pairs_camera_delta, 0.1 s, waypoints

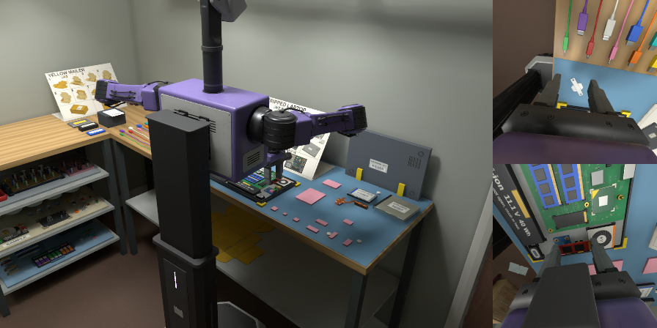R 112 60 1623, 2 91 42, 70 -31 64, 59. L -256 -64 1807, -2 89 45, 70 -31 65, 52. Base. Camera 840, 1 -89 -45

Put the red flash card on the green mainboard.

R: position x=-31 y=-7 z=+32 rotation rx=-0.8 ry=+0.3 rz=-1.5 grip=-10 | L: position x=+0 y=+1 z=-1 rotation rx=-0.4 ry=+0.5 rz=-0.4 | base forward=+0 left=+0 turn_left=+0.1
